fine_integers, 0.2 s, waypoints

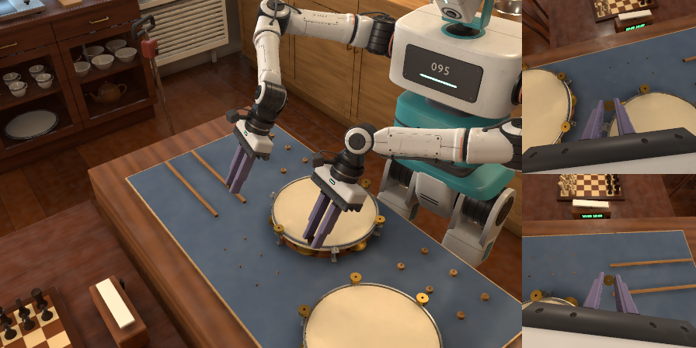R 596 -282 104, 42 -16 -89, -37 -93 -1, 24. L 597 -5 103, 43 -12 -89, -26 -97 0, 24. Base. Camera 1224 536 953, -52 -58 -62, -72 69 -5
59552,-28195,10423,29273,-5609,6967,2389,59681,-528,10344,29753,-3959,7022,2376,0,0,0

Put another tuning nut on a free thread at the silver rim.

55251,-25048,10296,29302,-5619,6832,1361,57034,1083,10190,29792,-3968,6928,1438,0,-5,1
